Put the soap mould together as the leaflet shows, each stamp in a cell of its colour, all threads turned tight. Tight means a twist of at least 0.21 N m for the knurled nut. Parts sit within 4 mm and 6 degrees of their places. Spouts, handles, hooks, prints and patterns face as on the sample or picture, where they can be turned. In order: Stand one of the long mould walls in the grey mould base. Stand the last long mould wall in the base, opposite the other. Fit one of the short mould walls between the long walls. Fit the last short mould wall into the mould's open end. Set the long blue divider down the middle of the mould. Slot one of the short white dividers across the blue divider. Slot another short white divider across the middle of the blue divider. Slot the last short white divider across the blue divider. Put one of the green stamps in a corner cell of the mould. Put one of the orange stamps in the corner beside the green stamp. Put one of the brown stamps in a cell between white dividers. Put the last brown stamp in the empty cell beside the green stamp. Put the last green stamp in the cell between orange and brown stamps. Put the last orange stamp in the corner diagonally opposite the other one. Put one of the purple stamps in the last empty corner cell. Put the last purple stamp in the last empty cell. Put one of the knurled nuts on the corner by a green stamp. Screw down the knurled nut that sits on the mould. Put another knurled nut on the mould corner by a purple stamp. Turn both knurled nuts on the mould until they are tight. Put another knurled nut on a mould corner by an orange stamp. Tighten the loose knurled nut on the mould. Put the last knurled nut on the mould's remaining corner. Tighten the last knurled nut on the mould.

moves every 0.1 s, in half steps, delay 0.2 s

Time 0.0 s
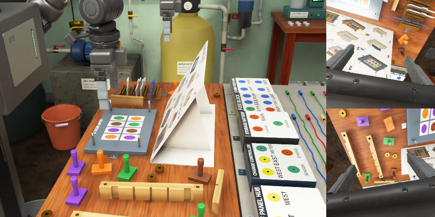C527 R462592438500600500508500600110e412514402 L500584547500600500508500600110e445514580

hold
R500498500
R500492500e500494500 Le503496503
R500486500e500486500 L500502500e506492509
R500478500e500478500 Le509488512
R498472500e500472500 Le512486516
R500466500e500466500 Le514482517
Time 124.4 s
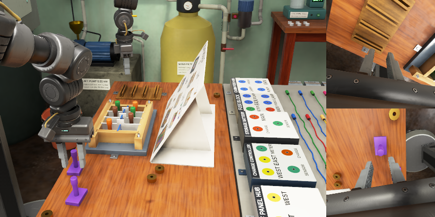C527 R437634427500600500400500506034e423535376 L458631583500600500518500402027e450528633

R529500500e512492506 L527500500 B487500500
R525500501e512492508 L527500500 B488500500
R523500501 L522500499 B490500500
R516500500 L516500498 B492500500
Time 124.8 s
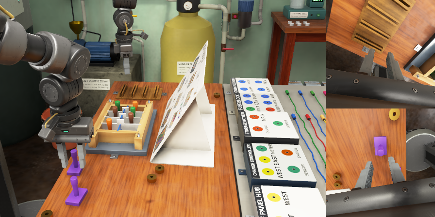C527 R437634427500600500400500505034e419534378 L458630583500600500518500402027e444527632

R512500499 L512500499 B494500500
L508500500
R504500501
hold
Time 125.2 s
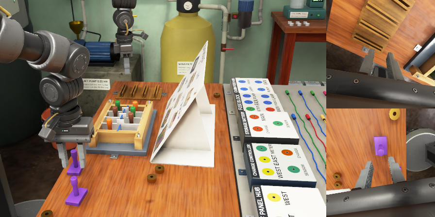C527 R437634427500600500400500505034e417533379 L458630583500600500518500402027e441527631

R502500500
hold
hold
L500500500
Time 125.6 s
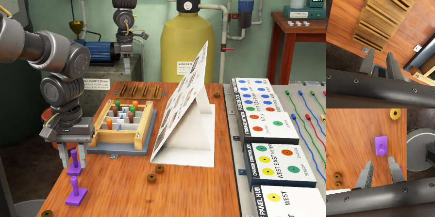C527 R438634427500600500400500505034e417533380 L459630583500600500518500402027e441527631

hold
hold
hold
hold
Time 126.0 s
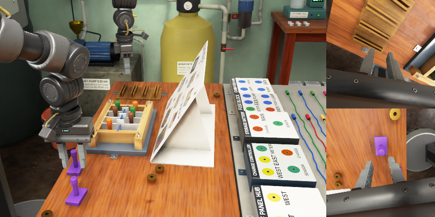C527 R437634427500600500400500505034e417533379 L459630583500600500518500402027e441527631

R496504493
R493508487
R490514484
R493514487
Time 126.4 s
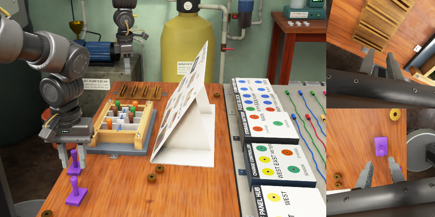C527 R437634426500600500400500505034e417533379 L459631583500600500518500402027e441527631

R496510493
hold
hold
hold
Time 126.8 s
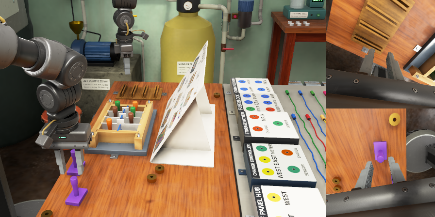C527 R436637424500600500400500505034e415535378 L459630583500600500518500402027e441527631

R500514502
R500530502
R500540502
R500540500
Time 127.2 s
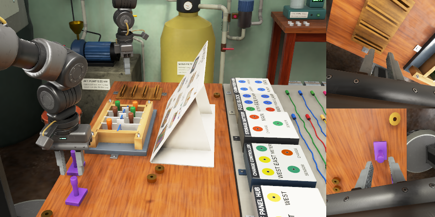C527 R436638425500600500400500505034e415535378 L459630583500600500518500402027e441527631

R500534500
R498524500
R500512500502500498500
hold
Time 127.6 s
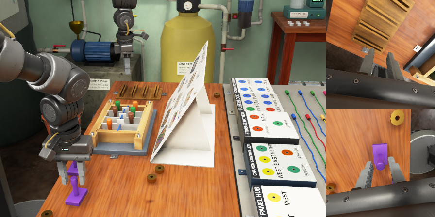C527 R436646425499600500400499505034e416540379 L459631583500600500518500402027e441527631

hold
R500498500500500500466
hold
R500500502
